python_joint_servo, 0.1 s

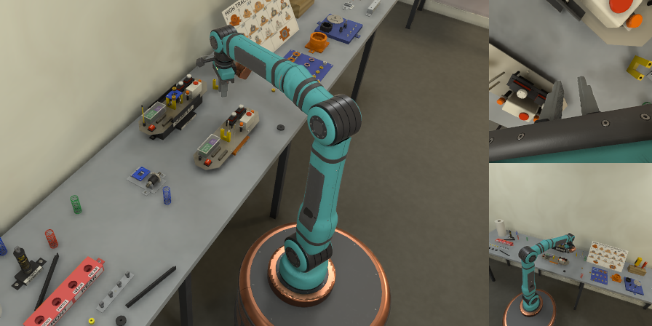R joints 45 -2 102 0 80 104, 468 -407 958, 0 1 -100, 51 -86 -1, 23. Camera 201 1031 2125, 8 -68 -73, -98 -17 6
arm.servo_j([0.789, -0.031, 1.779, 0.007, 1.397, 1.818])
arm.gripper.move(0.023)

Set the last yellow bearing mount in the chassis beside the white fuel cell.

arm.servo_j([0.839, 0.068, 1.673, -0.003, 1.398, 2.031])
